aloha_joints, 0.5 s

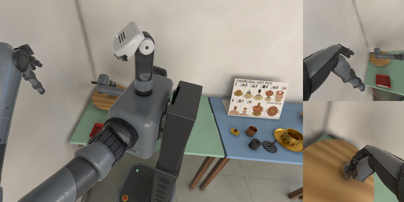R joints 7 26 -13 100 -10 -103 91, 507 -401 855, 0 -1 -100, 16 -99 0, 26, tips 17 25 123, 25 68 124, 6 68 124, -13 40 64. L joints 37 96 26 129 131 -76 32, 361 150 1381, 0 -33 -94, -77 61 -21, 96, tips 17 13 122, 29 -106 123, 6 -107 125, -18 -107 121. Torso joints 695. Base. Camera -117 413 1678, 23 -70 -68, -94 -35 5
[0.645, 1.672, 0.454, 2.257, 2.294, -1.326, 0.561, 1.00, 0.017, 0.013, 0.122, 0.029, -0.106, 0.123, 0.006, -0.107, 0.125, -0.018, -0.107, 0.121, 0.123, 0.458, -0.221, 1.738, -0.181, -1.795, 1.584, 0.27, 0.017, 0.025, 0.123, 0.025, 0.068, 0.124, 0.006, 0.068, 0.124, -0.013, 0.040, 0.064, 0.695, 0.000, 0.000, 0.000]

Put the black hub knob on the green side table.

[0.649, 1.677, 0.447, 2.253, 2.297, -1.323, 0.558, 1.00, 0.017, 0.013, 0.122, 0.029, -0.106, 0.123, 0.006, -0.107, 0.125, -0.018, -0.107, 0.121, -0.113, 0.744, -0.185, 1.963, 0.184, -1.245, 0.952, 0.12, 0.019, 0.044, 0.118, 0.024, 0.057, 0.122, 0.006, 0.059, 0.121, -0.013, 0.040, 0.059, 0.694, 0.000, 0.000, 0.000]
